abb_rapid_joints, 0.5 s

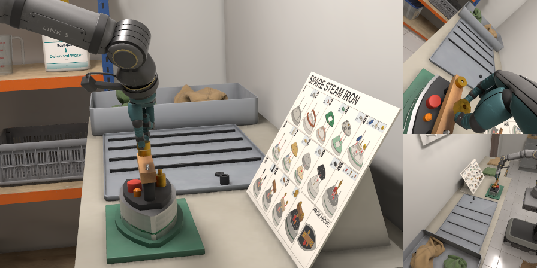R joints 50 35 45 88 14 62 -91, 505 -28 182, 0 0 -100, 30 96 0, 11, tips 13 23 104, 13 55 105, 5 38 53. Torso joints 539. Base. Camera 453 -1154 467, 14 96 -24, 99 -15 -4
MoveAbsJ [50.4,35.3,45.2,88.1,14.3,62.3,-91.0], vmax, fine, tool0;
g_MoveTo 11.0;
Set_thumb [13.4,23.1,104.0];
Set_index [13.5,55.4,104.9];
Set_middle [5.4,37.9,52.9];
Set_torso [539.3];
Set_base [0.0,0.0,0.0];

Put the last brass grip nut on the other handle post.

MoveAbsJ [50.6,39.8,43.5,82.8,11.8,66.3,-94.5], vmax, fine, tool0;
g_MoveTo 0.0;
Set_thumb [14.4,28.1,103.0];
Set_index [13.5,49.4,103.9];
Set_middle [5.4,37.9,53.1];
